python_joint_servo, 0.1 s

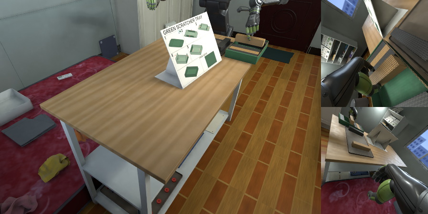R joints -6 56 32 109 94 -86 -38, 377 -398 926, 10 13 -99, 69 70 16, 36, tips 15 21 124, 21 72 125, 4 72 125, -12 73 122, -27 74 109. L joints 42 74 -48 109 43 -64 30, 495 425 873, 6 31 -95, -100 6 -4, 20, tips 15 -23 124, 16 -71 125, 7 -45 63, -10 -43 56, -22 -41 51. Torso joints 372. Base. Camera 1966 592 1384, -67 -39 -63, -50 87 0
right.servo_j([-0.109, 0.979, 0.558, 1.909, 1.636, -1.495, -0.659])
right.gripper.move(0.036)
right.move_thumb(0.015, 0.021, 0.124)
right.move_index(0.021, 0.072, 0.125)
right.move_middle(0.004, 0.072, 0.125)
right.move_ring(-0.012, 0.073, 0.122)
right.move_little(-0.027, 0.074, 0.109)
left.servo_j([0.740, 1.289, -0.833, 1.910, 0.745, -1.108, 0.526])
left.gripper.move(0.020)
left.move_thumb(0.015, -0.023, 0.124)
left.move_index(0.016, -0.071, 0.125)
left.move_middle(0.007, -0.045, 0.063)
left.move_ring(-0.010, -0.043, 0.056)
left.move_little(-0.022, -0.041, 0.051)
torso.move(0.372)
base.move(0.000, 0.000, 0.000)

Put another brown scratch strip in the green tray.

right.move_thumb(0.015, 0.020, 0.124)
right.move_index(0.021, 0.073, 0.125)
left.servo_j([0.709, 1.278, -0.844, 1.894, 0.704, -1.075, 0.550])
left.gripper.move(0.005)
left.move_thumb(0.016, -0.037, 0.121)
left.move_index(0.017, -0.058, 0.123)
left.move_ring(-0.011, -0.043, 0.056)
left.move_little(-0.021, -0.040, 0.052)
